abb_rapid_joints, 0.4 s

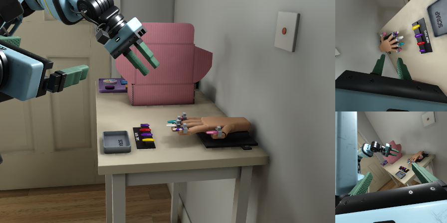R joints 96 41 -10 144 -92 63 41, 387 -95 297, 37 93 -7, 88 -37 -29, 110. L joints 20 127 37 117 -81 52 -74, 568 290 206, 66 -11 -74, -56 58 -59, 33. Torso joints 215. Camera 506 -648 399, 12 94 -32, 99 -11 4
T_ROB_R: MoveAbsJ [96.4,40.8,-10.0,143.8,-92.4,63.4,40.8], vmax, fine, tool0;
T_ROB_R: g_MoveTo 110.0;
T_ROB_L: MoveAbsJ [19.9,127.0,36.8,116.9,-81.1,51.8,-74.1], vmax, fine, tool0;
T_ROB_L: g_MoveTo 33.4;
Set_torso [214.8];

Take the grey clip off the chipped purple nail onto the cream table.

T_ROB_R: MoveAbsJ [96.1,40.8,-10.0,143.8,-92.4,63.3,40.6], vmax, fine, tool0;
T_ROB_L: MoveAbsJ [2.3,139.4,49.4,101.4,-74.3,62.7,-110.3], vmax, fine, tool0;
T_ROB_L: g_MoveTo 18.4;
